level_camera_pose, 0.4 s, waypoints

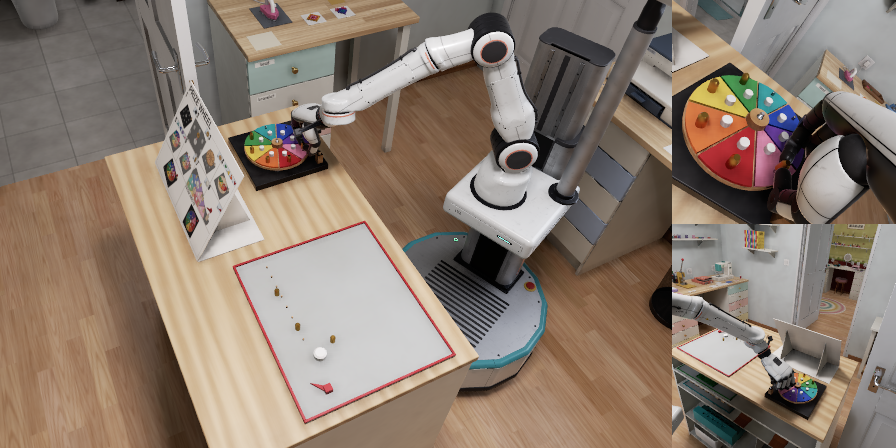R -39 1209 1361, -4 100 6, -49 -7 87, 0, tips 24 51 154, 26 78 156, 9 64 89, -15 61 79, -31 59 72. Base. Camera 1267, 4 75 66, 100 -5 0
R490802590496600506451493587000t500500500i500500500m500500500r500500500l500500500 B500500500

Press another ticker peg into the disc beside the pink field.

R490804590496600506451493587000t502511495i502489494m500499500l501500500
